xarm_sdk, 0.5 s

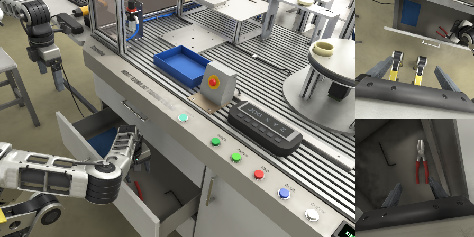R 487 -248 125, 11 -6 -99, -97 19 -12, 69. L 341 -9 479, 0 0 -100, 0 -100 0, 110. Camera 65 -857 1032, 54 54 -65, 74 -67 6
right.set_servo_cartesian([487.4, -248.5, 124.9, -173.1, -2.3, -101.4])
right.set_gripper_position(531)
left.set_servo_cartesian([341.4, -8.9, 479.2, 180.0, -0.1, 0.1])
left.set_gripper_position(850)

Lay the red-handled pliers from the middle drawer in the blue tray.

right.set_servo_cartesian([479.1, -245.7, 51.0, -186.8, -10.1, -107.1])
left.set_servo_cartesian([341.5, -9.0, 479.1, 180.0, 0.0, 0.1])
